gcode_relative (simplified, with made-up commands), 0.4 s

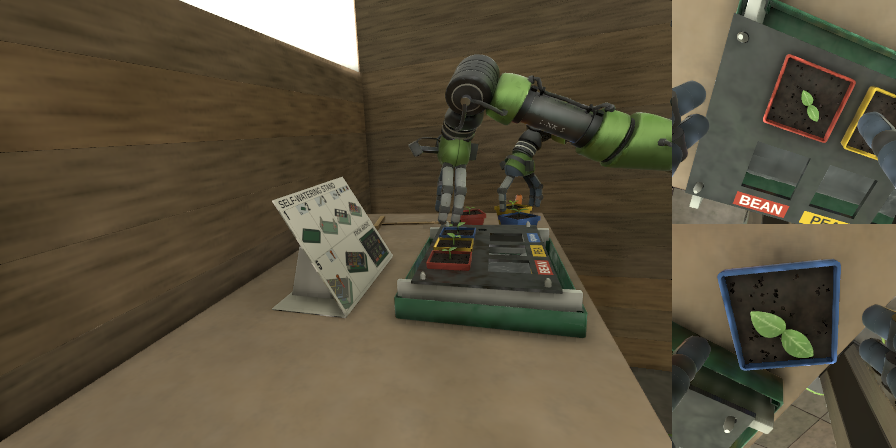R 420 -266 118, 0 0 -100, -77 -64 0, 97, tips 0 -58 146, 12 57 147, -12 57 146. L 577 218 202, 17 5 -98, 27 -96 0, 97, tips 0 58 146, 12 -57 146, -12 -57 147. Base. Camera 484 957 356, 40 -89 -22, -92 -39 -9

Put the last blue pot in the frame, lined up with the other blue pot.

T1 G91 G1 X0.2 Y-0.2 Z-25.0 A0.0 B0.0 C0.0 S97.9
